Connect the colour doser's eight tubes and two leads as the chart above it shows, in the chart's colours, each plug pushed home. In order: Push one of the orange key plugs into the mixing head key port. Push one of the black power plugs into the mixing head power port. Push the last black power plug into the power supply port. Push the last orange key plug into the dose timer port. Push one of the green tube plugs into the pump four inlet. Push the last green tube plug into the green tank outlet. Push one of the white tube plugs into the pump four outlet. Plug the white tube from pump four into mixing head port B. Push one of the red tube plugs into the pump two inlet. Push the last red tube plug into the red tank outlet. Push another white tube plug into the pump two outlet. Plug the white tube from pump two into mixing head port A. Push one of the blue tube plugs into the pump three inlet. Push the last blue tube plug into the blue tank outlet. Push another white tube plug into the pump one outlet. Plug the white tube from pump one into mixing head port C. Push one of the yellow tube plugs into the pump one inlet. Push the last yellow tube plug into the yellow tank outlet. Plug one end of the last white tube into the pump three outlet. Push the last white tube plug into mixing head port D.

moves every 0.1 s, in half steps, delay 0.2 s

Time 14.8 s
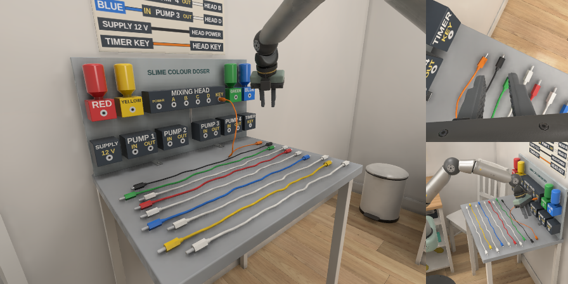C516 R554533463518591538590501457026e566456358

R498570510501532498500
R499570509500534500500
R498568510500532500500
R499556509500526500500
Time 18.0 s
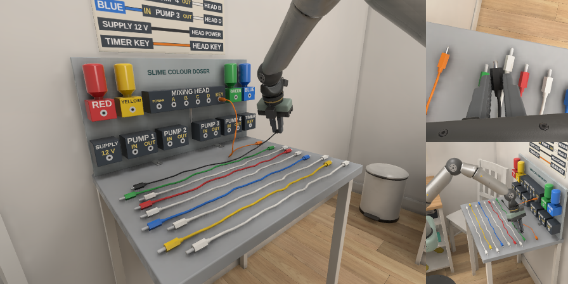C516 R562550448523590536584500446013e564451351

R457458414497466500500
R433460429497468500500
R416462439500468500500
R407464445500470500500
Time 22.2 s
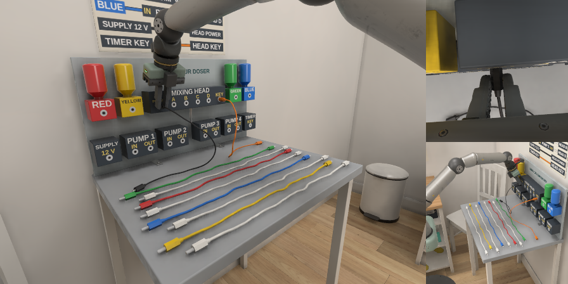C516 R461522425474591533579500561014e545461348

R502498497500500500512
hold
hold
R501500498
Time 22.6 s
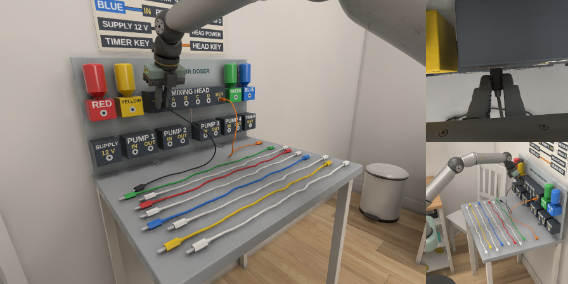C516 R461522425474590534579500561025e546460347

R501498498
R503488495500492500500
R507476490500482500500
R512466486500476500500
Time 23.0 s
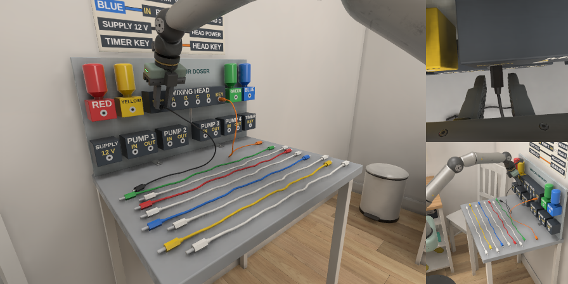C516 R461520424472590532576500565026e547459347

R509464480498470499500
R504478466498466499500
R498496454500464500500
R493506447500462500500
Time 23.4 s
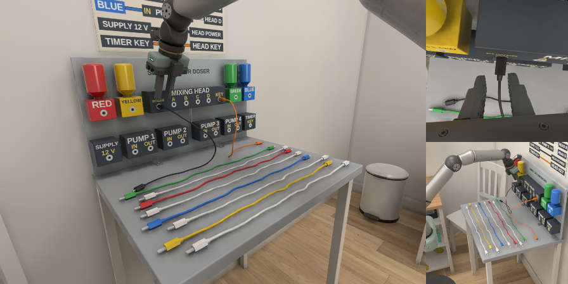C516 R463514419467591526561500579026e553455347

R490510444500462500500
R490510444500464500500
R490510444500464500500
R490512444498462499500
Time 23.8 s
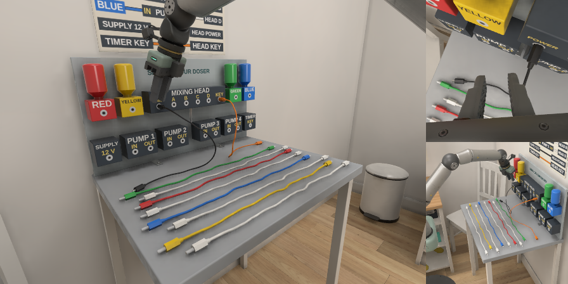C516 R461516405460591515533499594026e558451346

R490512444498462499500
R492514448500464500500
R492518453499464502500
R492524463497464500500
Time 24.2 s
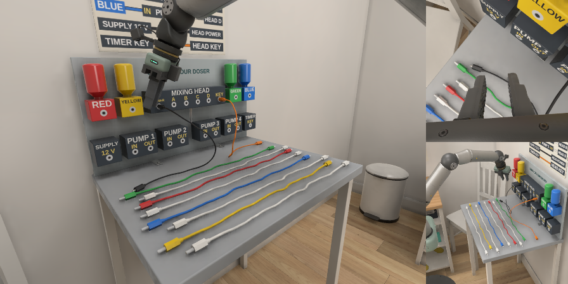C516 R458519393458591503505499600026e560450347

R492530470498466499500
R493534478500466500500
R493540485500466500500
R492546494500466500500
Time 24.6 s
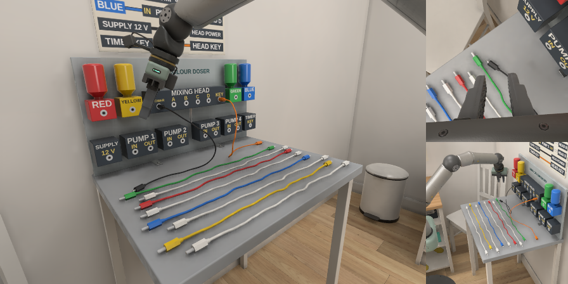C516 R457526387459591491478500597026e560454351

R491550499500466500500
R494552501500468500500
R496550502500468500500
R494550501500468500500
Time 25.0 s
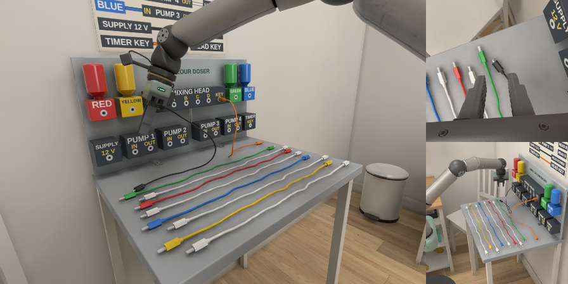C516 R455537387463591480454500589026e557462358

R493552503500468500500
R493552503500468500500
R494552501500468500500
R494552501500466500500
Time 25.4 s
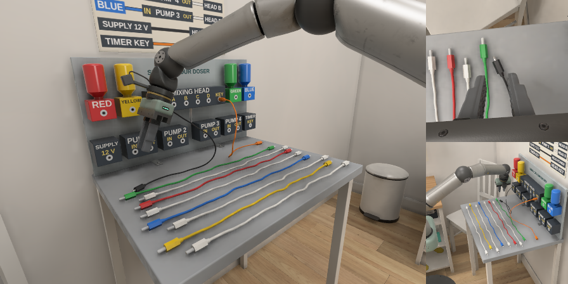C516 R454547387468591473435500576026e552474364

R494550501500468500500
R494542501500474500500
R494530501500480500500
R496516499
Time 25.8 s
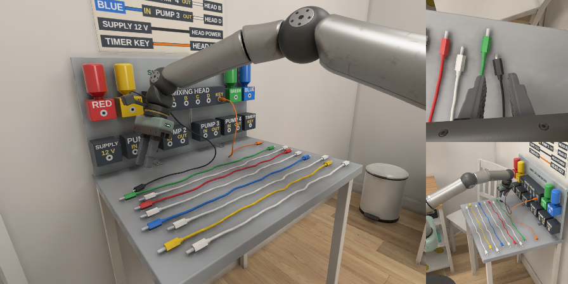C516 R453558388475591466419500559026e546486367

R500506500500496500500
hold
hold
hold
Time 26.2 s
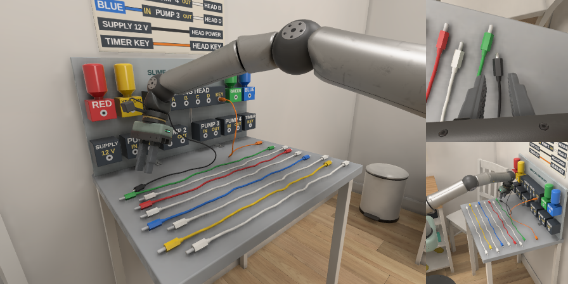C516 R453560387477591464416500554026e544488367

hold
R495514497500502500495
R490528493
R487534491500502500500
R490532490
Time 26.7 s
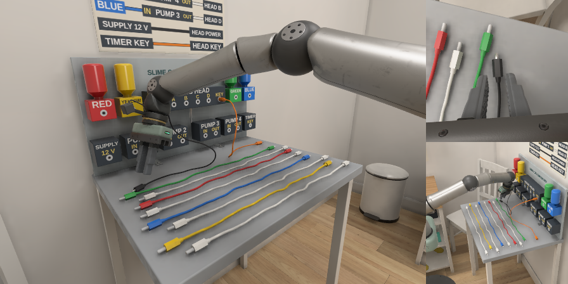C516 R451563387477591465416500555021e543490367

R491532489
R492526490
R497514493
hold
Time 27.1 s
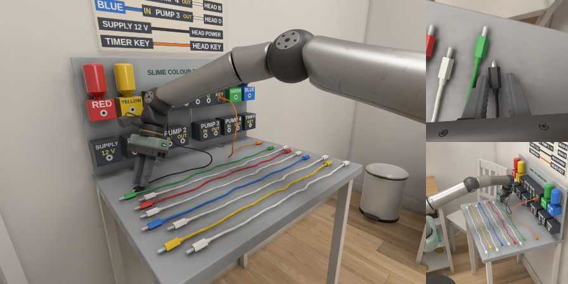C516 R449570384477591465417500555021e541493367

hold
hold
R500500500500500500480
hold
hold
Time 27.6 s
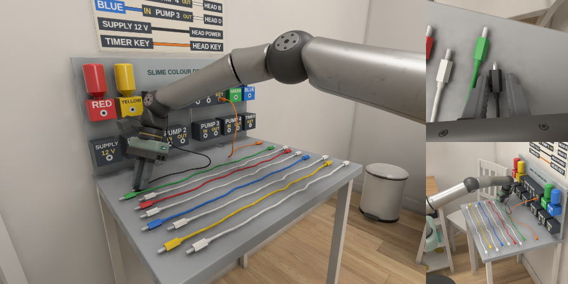C516 R449570384477591465417500555020e542493367

hold
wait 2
R499492502500508500500
R500486503500518500500
R503480502500526500500
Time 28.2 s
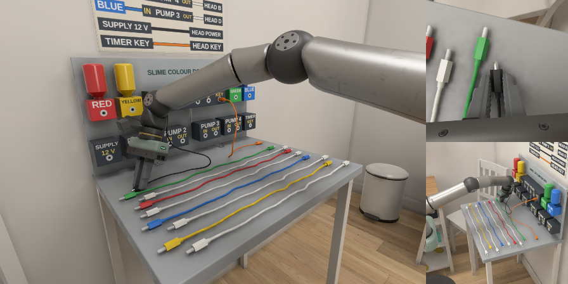C516 R449570384476591465418500558013e542492367

R502476501499532502500
R502472501500534500500
R503474502500534500500
R502474501500534500500
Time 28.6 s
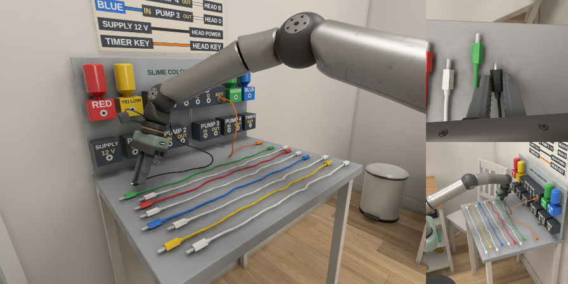C516 R450564385468591473436500577013e547483366

R500474500500534500500
R498474496500534500500
R497474493500534500500
R494476491500536500500
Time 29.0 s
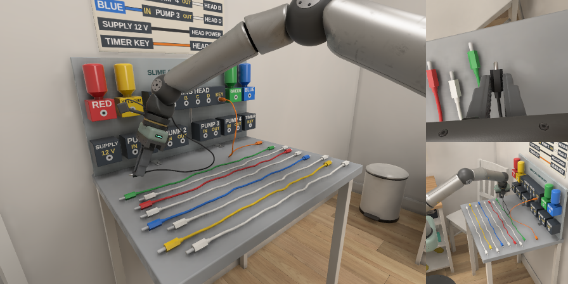C516 R450559385462591481456500590013e550473362

R492476487500538500500
R491478484500538500500
R490480486501538498500
R486484488501538498500
